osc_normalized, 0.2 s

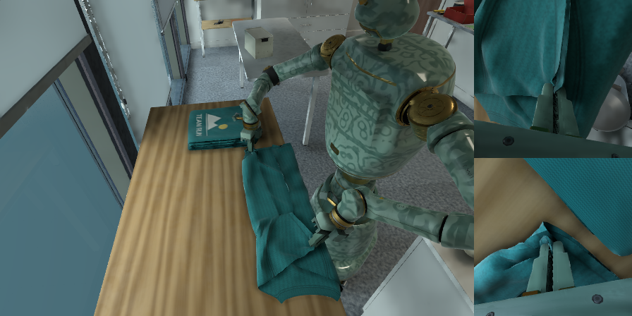R 436 -199 832, 0 1 -100, -66 -75 0, 3. L 384 308 837, 46 -6 -89, -88 13 -46, 3. Base. Camera 705 680 1617, -16 -72 -68, -96 26 -4

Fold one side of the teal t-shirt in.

[0.002, 0.003, -0.002, 0.003, -0.008, 0.558, 0.91, 0.000, 0.000, 0.000, 0.000, 0.000, 0.000, 0.92, 0.000, 0.000, 0.000]
